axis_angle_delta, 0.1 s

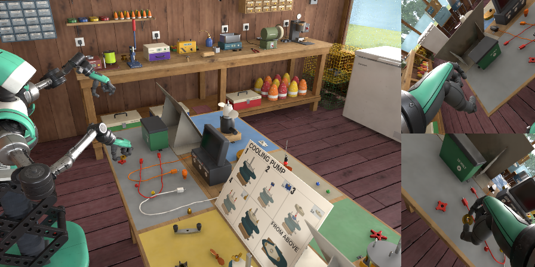R 485 -217 887, 0 0 -100, 95 30 0, 14, tips 17 26 107, 17 66 108, 6 44 63, -10 42 56, -22 41 51. L 486 130 1081, -1 0 -100, -97 23 1, 32, tips 16 -13 114, 16 -76 108, 6 -43 74, -10 -40 66, -22 -39 60. Base. Camera 304 -1489 1657, 37 81 -46, 91 -42 -1

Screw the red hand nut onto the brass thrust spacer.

right position: 0.1 0.1 4.2; rotation: 0.00 0.02 -1.00 2.9; gripper: 0.0; thumb: 0.0 0.6 -0.3; index: 0.1 -0.9 -0.4; middle: 0.0 0.0 0.0; ring: 0.0 0.0 0.0; little: 0.0 0.0 0.0
left position: -0.2 -4.4 -3.6; rotation: 0.01 0.00 -1.00 7.6; gripper: 2.5; thumb: 0.0 -0.4 -0.5; index: 0.0 0.3 -0.1; middle: 0.0 0.0 0.0; ring: 0.0 0.0 0.0; little: 0.0 0.0 0.0
base: 0.0 0.0 0.0
